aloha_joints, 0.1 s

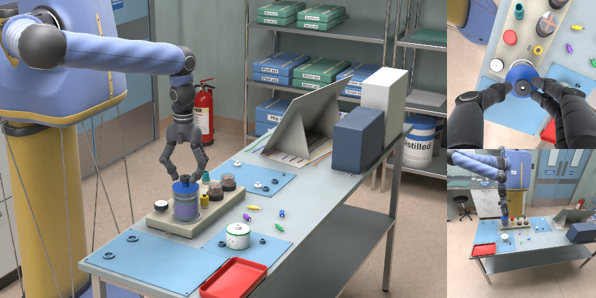R joints 105 43 -112 118 -75 4 144, 665 -217 148, -1 0 -100, 94 33 0, 35, tips 0 -29 176, 15 28 178, -15 29 178. Torso joints 804. Base. Camera 1766 -1875 1052, -46 80 -38, 87 50 0
[1.831, 0.749, -1.951, 2.060, -1.308, 0.075, 2.514, 0.23, 0.000, -0.029, 0.176, 0.015, 0.028, 0.178, -0.015, 0.029, 0.178, 0.804, 0.000, 0.000, 0.000]

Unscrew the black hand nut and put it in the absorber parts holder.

[1.864, 0.737, -1.997, 2.061, -1.273, 0.087, 2.493, 0.18, 0.000, -0.025, 0.176, 0.015, 0.024, 0.178, -0.015, 0.023, 0.178, 0.804, 0.000, 0.000, 0.000]
